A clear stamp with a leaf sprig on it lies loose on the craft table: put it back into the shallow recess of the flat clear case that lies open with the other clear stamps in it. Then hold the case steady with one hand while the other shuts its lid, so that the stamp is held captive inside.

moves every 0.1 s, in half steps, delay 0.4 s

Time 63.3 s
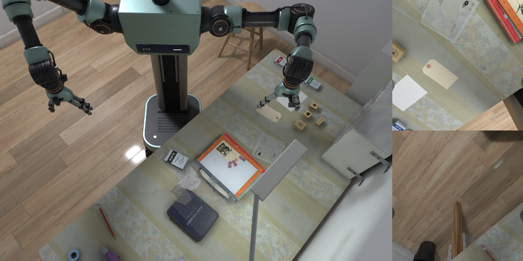C562 R386741394500600500600500501126t500425646i512574647m488574647e362643460 L595735401500600500400500499126t500575645i512426647m488426647e614691477

R499498502 L499498504
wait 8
Lt500499500i500501500m500501500
L497504503t500491500i500509500m500509500
L495508504t500488500i500512500m500512500e504544491
Lt500489500i500511500m500511500e504546491
Lt500491500i500511500m500511500
Lt500493500i500511500m500511500
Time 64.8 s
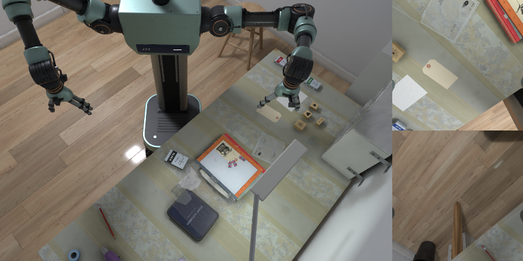C562 R386741394500600500600500501126t500425646i512574647m488574647e362643460 L595735401500600500400500499126t500574646i512427647m488427647e614691477

L497498505t500494500i500511500m500511500
Lt500494500i500511500m500511500
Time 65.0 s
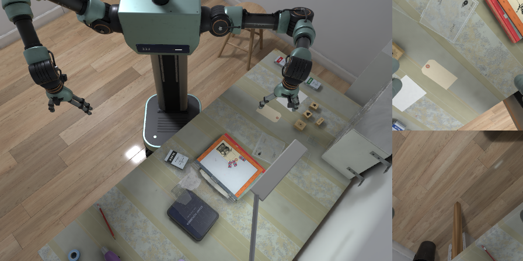C562 R385741394500600500600500501126t500425646i512574647m488574647e362643460 L595736401500600500400500499113t500566646i512436647m488436647e614695476

R499496502 L499494504t500494499i500511497m500511497
R499484502e502486499 L501484504t500493499i500511493m500511493e500488500
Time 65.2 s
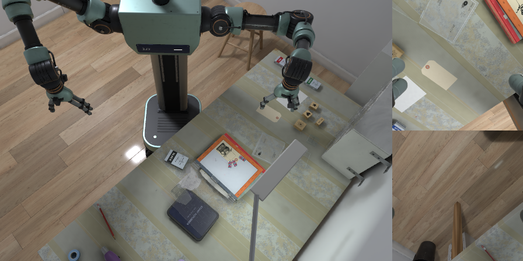C562 R386741394500600500600500501126t500425646i512574647m488574647e362643459 L595736401500600500400500499102t500561646i512441647m488441647e614697476

R499470502e501470498 L501470504t500492500i500512488m500512488e500474500
R499458502e501458498 L499458502t500491498i500512486m500512486e500460500
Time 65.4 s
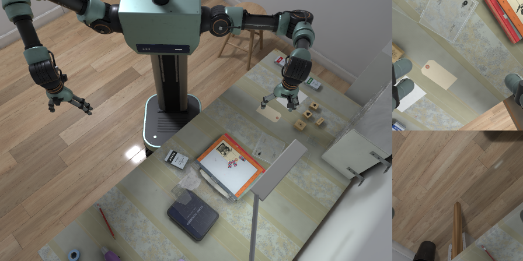C562 R386741394500600500600500501126t500425646i512574647m488574647e362643459 L595736401500600500400500499092t500557646i512448647m488448647e614697476

R499448502e504452501 L499448504t500491495i500511490m500511490e499446502
R499442502e505450503 L499442504t500491492i500510495m500510495e500432506
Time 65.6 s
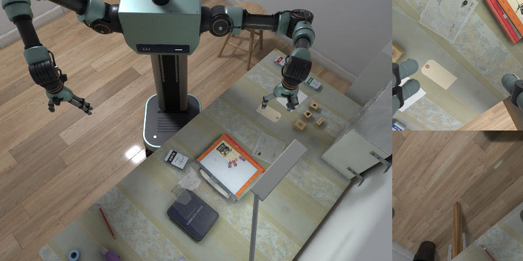C562 R386740394500600500600500501126t500425646i512574647m488574647e362643460 L595735401500600500400500499081t500553646i512455646m488455646e614697476

R499450502e504452501 L499448502t500490488i500503498m500503498e499444502
R499456502e501456498 L499454502t500489488i500504499m500504499e500456500
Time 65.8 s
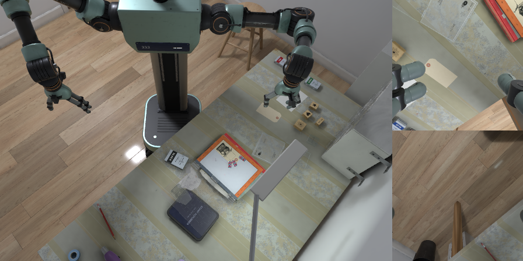C562 R386736394500600500600500501126t500425646i512574647m488574647e362640460 L595731401500600500400500499068t500549645i512463638m488463638e614694476

R501456502e501456498 L499454502t500490492i500502500m500502500e500456500
R501452502e502454499 L501452502t500493496i500502500m500502500e500452500
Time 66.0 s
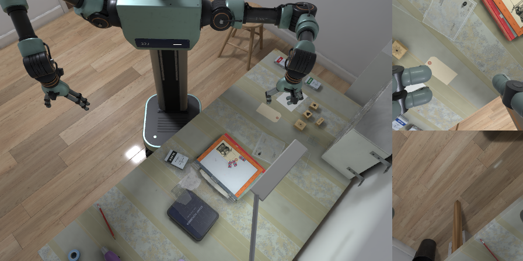C562 R386730394500600500600500502126t500425646i512574647m488574647e362635460 L595725401500600500400500499055t500543643i512470631m488470631e614688476

R499452502e502454499 L499452502t500500503i500502500m500502500e500452500
R499454502e501454498 L499454502t500497502i500507498m500507498e500456500
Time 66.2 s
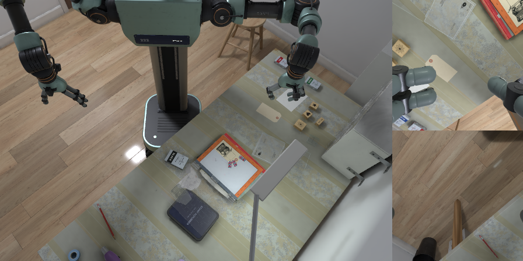C562 R386725394500600500600500501126t500425646i512574647m488574647e362630460 L595720401500600500400500499046t500536636i512473631m488473631e614681476

R499454502e501456498 L499454502t500498499i500501500m500501500e500458500
R499460502e501458496 L499460502i500499500m500499500e501470496
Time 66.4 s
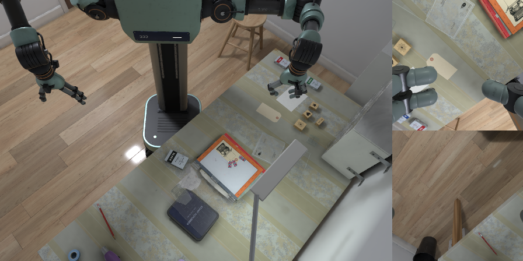C562 R386720394500600500600500501126t500425646i512574647m488574647e362625460 L595715401500600500400500499038t500530630i512474631m488474631e614677476

R499472502e498464492 L499470502e501480496
R499486502 L499486502
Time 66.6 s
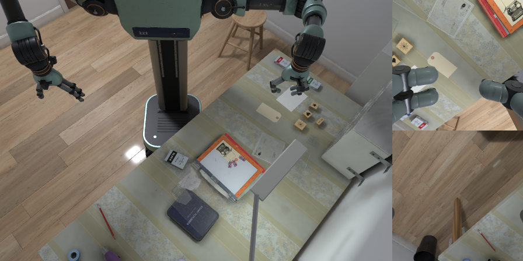C562 R386715394500600500600500501126t500425646i512574647m488574647e362620460 L595710401500600500400500499037t500529631i512475631m488475631e614671476

hold
R499498502
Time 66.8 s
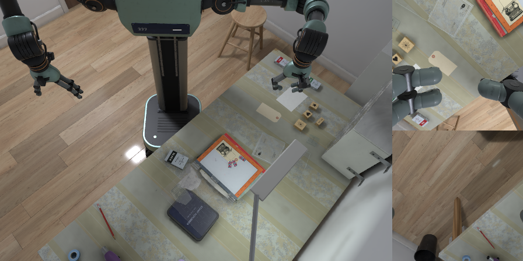C562 R386710394500600500600500501126t500425646i512574647m488574647e362615460 L595706401500600500400500499032t500527631i512478630m488478630e614667476

hold
hold
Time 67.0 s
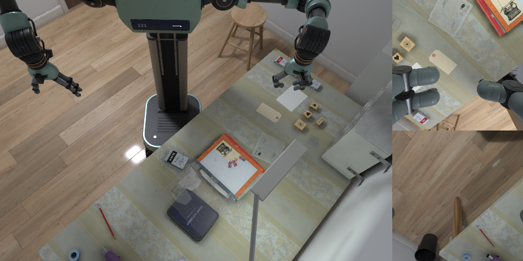C562 R386708394500600500600500501126t500425646i512574647m488574647e362611460 L595703401500600500400500499033t500526629i512476630m488476630e614665476

L489522505501494498500e500534492
L479550506503486497500e501520496
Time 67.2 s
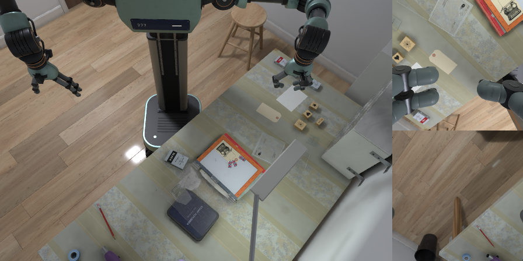C562 R386708394500600500600500501126t500425646i512574647m488574647e362610459 L595703401500600500400500499034t500526629i512475630m488475630e614664476

L475574509506480498500e501502498
L472582512505478496500e499482504
L469586515503478497500e496458499
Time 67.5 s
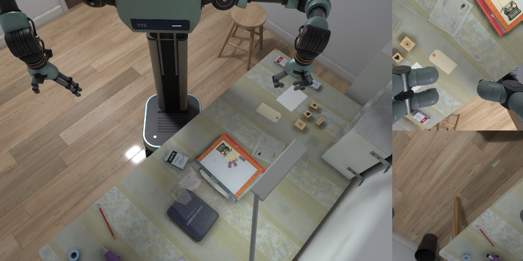C562 R386708394500600500600500501126t500425646i512574647m488574647e362610460 L595703401500600500400500499034t500526629i512475630m488475630e614664476

L470588519501478498500
L473586522502478499500
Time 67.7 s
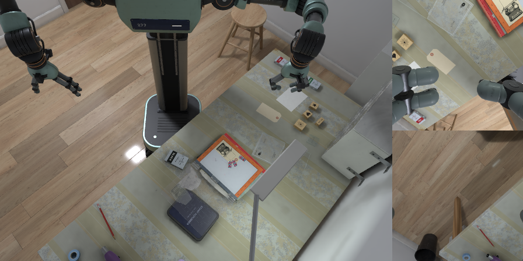C562 R386708394500600500600500501126t500425646i512574647m488574647e362610460 L593709401501600501400501494034t500526629i512475630m488475630e614667475

L473588524500478500500e498576507
L476588527499476498500e496586514
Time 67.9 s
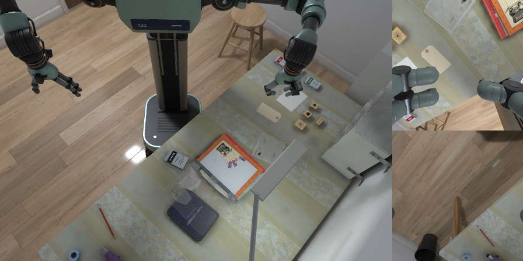C562 R386708394500600500600500501126t500425646i512574647m488574647e362610460 L590718402502600504401503486034t500526629i512475630m488475630e614666475

L475588530499476498500
L476584532498478499500
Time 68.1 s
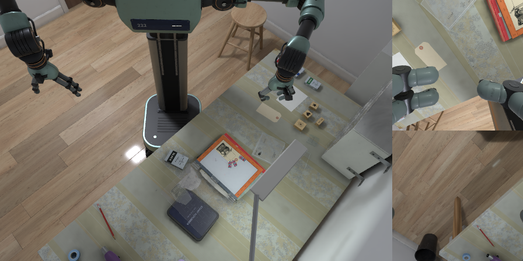C562 R386708394500600500600500501126t500425646i512574647m488574647e362610460 L587728404503600506403504478034t500526629i512475630m488475630e614664475

L475586536498476501500
L477582537498476501500
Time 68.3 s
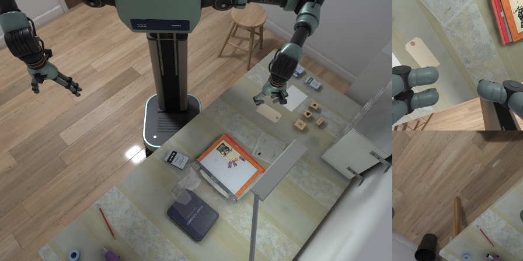C562 R385708394500600500600500501126t500425646i512574647m488574647e362610460 L584737406503600506405504470034t500526629i512475630m488475630e614671475

L478582539496476499500
L479582543496476499500
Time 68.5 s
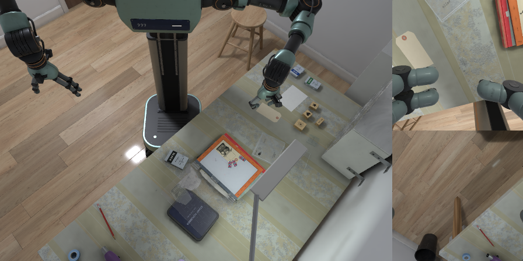C562 R386708394500600500600500501126t500425646i512574647m488574647e362610460 L581747409503600506408505461034t500526629i512475630m488475630e613682478

L481580545496476499500
L483574542494478502500
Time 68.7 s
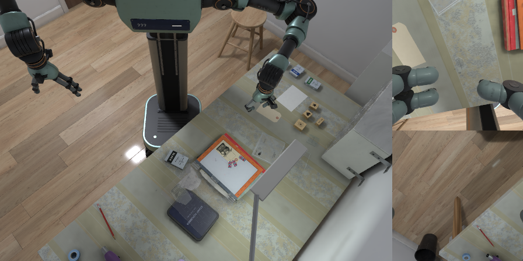C562 R386708394500600500600500501126t500425646i512574647m488574647e362610460 L579757413502600506412505453034t500526629i512475630m488475630e612688481

L486564539494480502500
L489552534496484499500
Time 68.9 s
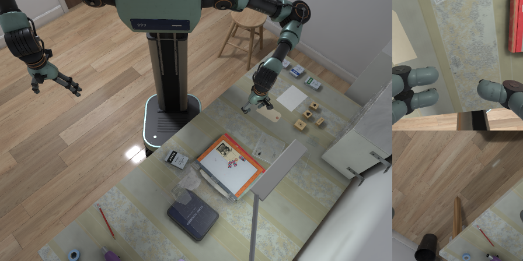C562 R386708394500600500600500501126t500425646i512574647m488574647e362610460 L576766417502600505417504445034t500526629i512475630m488475630e609695485

L489542528498486501500
L492524517498492501500
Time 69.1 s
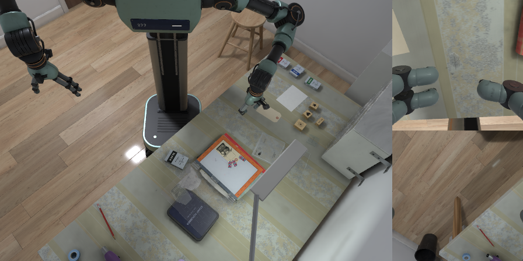C562 R386708394500600500600500501126t500425646i512574647m488574647e362610460 L574775421501600503422503437034t500526629i512475630m488475630e606702490

hold
hold
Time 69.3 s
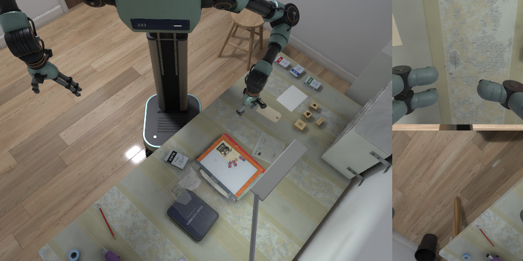C562 R386708394500600500600500501126t500425646i512574647m488574647e362610459 L573783425500600501427501432034t500526629i512475630m488475630e604705495

hold
hold
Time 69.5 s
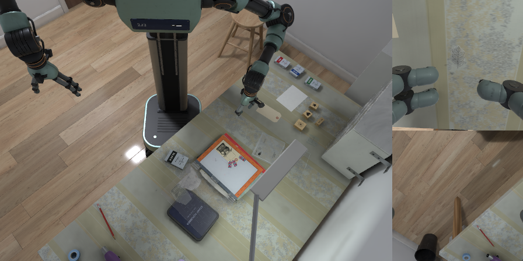C562 R386708394500600500600500501126t500425646i512574647m488574647e362610459 L571788428500600501431500428034t500526629i512475630m488475630e600709499

hold
L499496502
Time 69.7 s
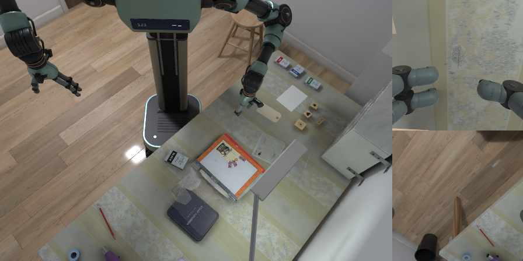C562 R385708394500600500600500501126t500425646i512574647m488574647e362610459 L571789429500600500432500427034t500526629i512475630m488475630e600710500

hold
hold
L501498502
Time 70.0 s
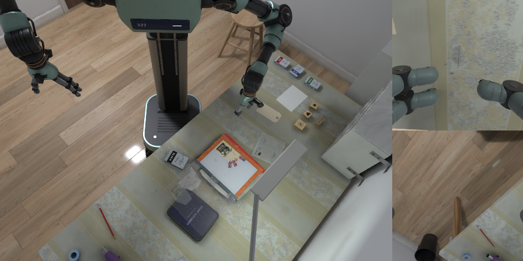C562 R386708394500600500600500501126t500425646i512574647m488574647e362610459 L571789429500600500432500427034t500526629i512475630m488475630e600710500

hold
L501502502
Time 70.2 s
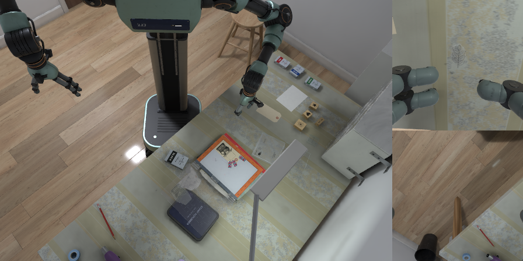C562 R386708394500600500600500501126t500425646i512574647m488574647e362610459 L571789429500600500431500427034t500526629i512475630m488475630e600710500

L500520500
L500538500
L500552500500502500500
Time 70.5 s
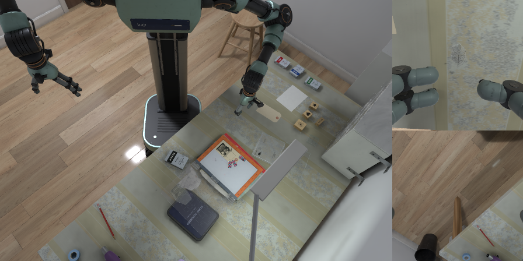C562 R386708394500600500600500501126t500425646i512574647m488574647e362610459 L571789429500600500431500427034t500526629i512475630m488475630e600709500

L499554498
L500550500
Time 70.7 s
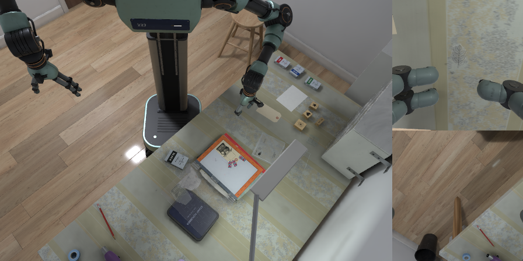C562 R386708394500600500600500501126t500425646i512574647m488574647e362610459 L571789429500600500432500427034t500526629i512475630m488475630e600710500

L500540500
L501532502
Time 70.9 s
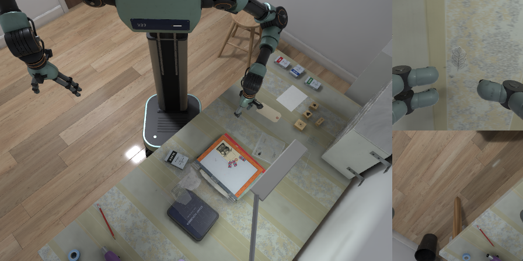C562 R386708394500600500600500501126t500425646i512574647m488574647e362610459 L571793429500600500432500427034t500526629i512475630m488475630e595715502

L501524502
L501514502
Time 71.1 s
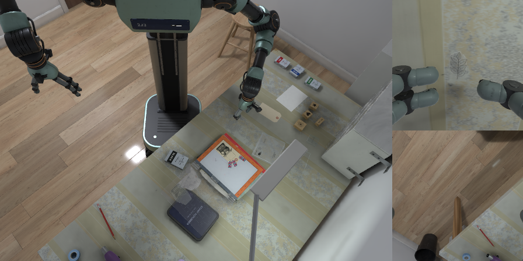C562 R386708394500600500600500501126t500425646i512574647m488574647e362610459 L571799429500600500431500428034t500526629i512475630m488475630e589722504

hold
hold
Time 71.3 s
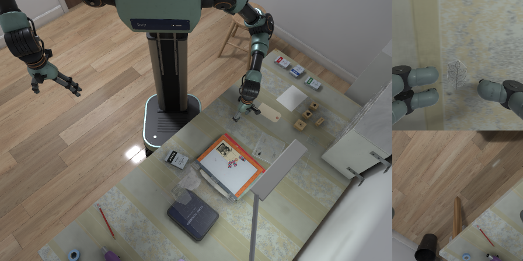C562 R385708394500600500600500501126t500425646i512574647m488574647e362610459 L571804428500600500431500428034t500526629i512475630m488475630e584726504

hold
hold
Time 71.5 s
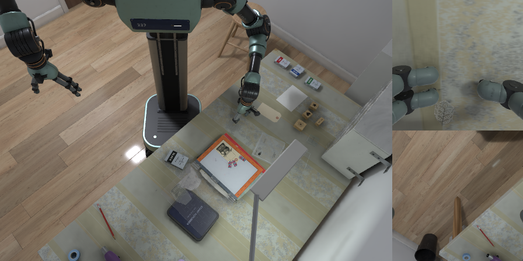C562 R385708394500600500600500501126t500425646i512574647m488574647e362610459 L571807428500600500431500428034t500526629i512475630m488475630e582728504

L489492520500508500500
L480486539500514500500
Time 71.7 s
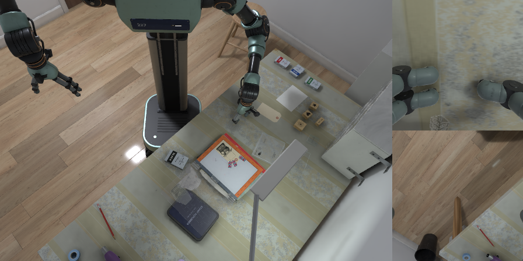C562 R385708394500600500600500501126t500425646i512574647m488574647e362610459 L571808428500600500431500428034t500526629i512475630m488475630e582728504

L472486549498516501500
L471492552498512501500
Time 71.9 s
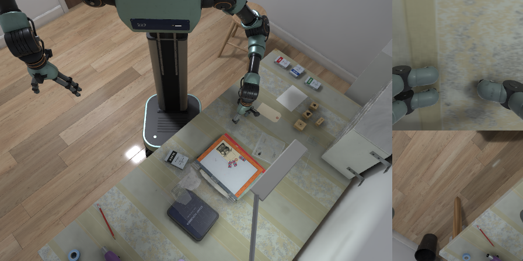C562 R385708394500600500600500501126t500425646i512574647m488574647e362610459 L571808428500600500431500428034t500526629i512475630m488475630e582728504

L472500549500508500500
L474508542
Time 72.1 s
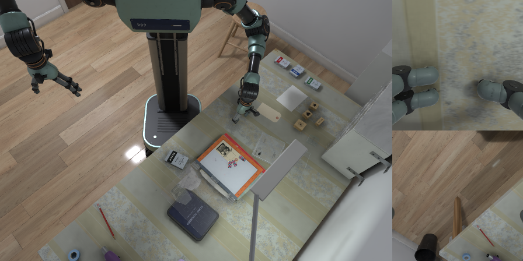C562 R386708394500600500600500501126t500425646i512574647m488574647e362610459 L570807430500600500429500429034t500526629i512475630m488475630e582727506

L480510533
L487508527
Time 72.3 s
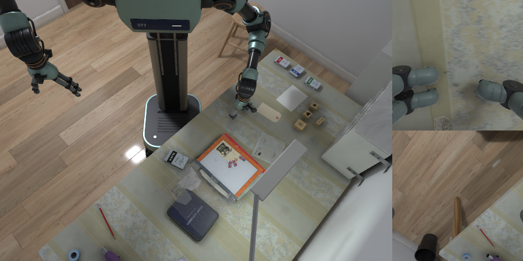C562 R385708394500600500600500501126t500425646i512574647m488574647e362610459 L568806435500600500425500434034t500526629i512475630m488475630e583725510

L494502514
hold
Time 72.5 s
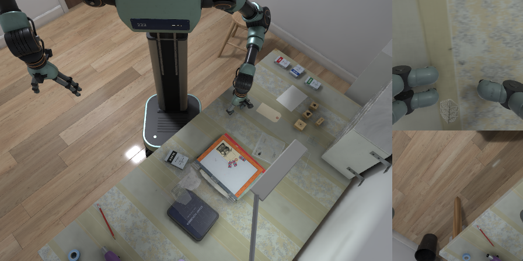C562 R385708394500600500600500501126t500425646i512574647m488574647e362610459 L565806440500600500423500436034t500526629i512475630m488475630e582723514

hold
L501500502
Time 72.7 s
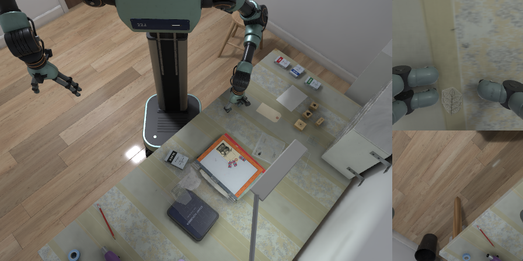C562 R385708394500600500600500501126t500425646i512574647m488574647e362610459 L562807444500600500423500436034t500526629i512475630m488475630e579723517

hold
L499500504
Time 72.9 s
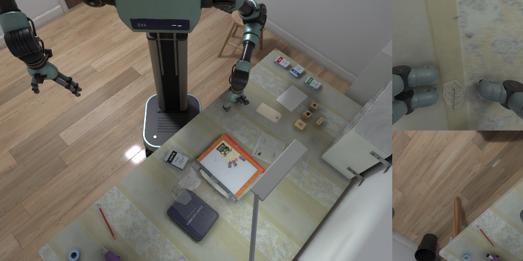C562 R385708394500600500600500501126t500425646i512574647m488574647e362610459 L561807446500600500423500436034t500526629i512475630m488475630e579723519

L496500507
L494500510
L495500512
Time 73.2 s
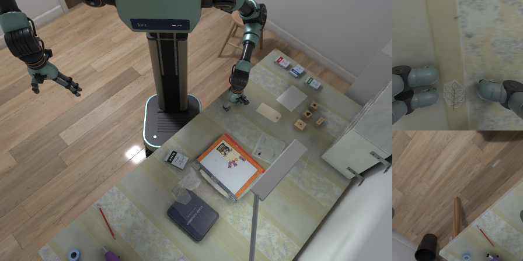C562 R385708394500600500600500501126t500425646i512574647m488574647e362610459 L561807446500600500423500436034t500526629i512475630m488475630e579723519

L495500512
L495502512
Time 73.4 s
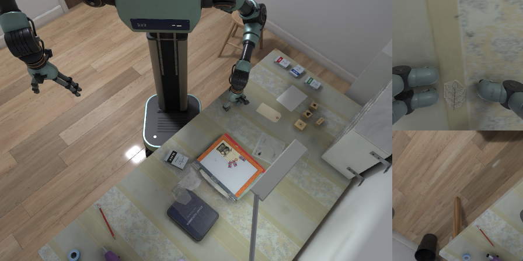C562 R385708394500600500600500501126t500425646i512574647m488574647e362610459 L561808446500600500423500436034t500526629i512475630m488475630e578723519

L494504510501498502500
L494504510
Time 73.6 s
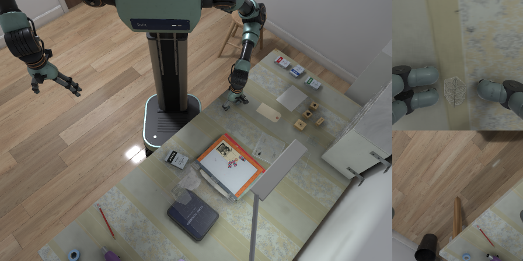C562 R385708394500600500600500501126t500425646i512574647m488574647e362610459 L561808447500600500423500436034t500526629i512475630m488475630e578723520

L496506507
L497510505
